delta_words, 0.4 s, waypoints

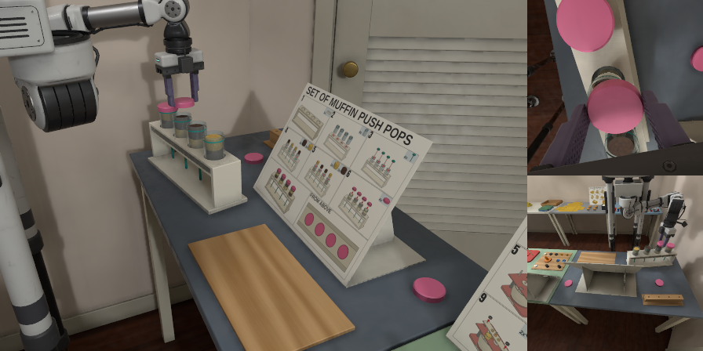R -208 337 1109, 1 100 1, 82 -1 58, 56. Base. Camera 550, 0 45 89, 100 0 0

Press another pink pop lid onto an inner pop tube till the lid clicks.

R left 5 down 12 near 8 tipnear 1 close 10 B500500500
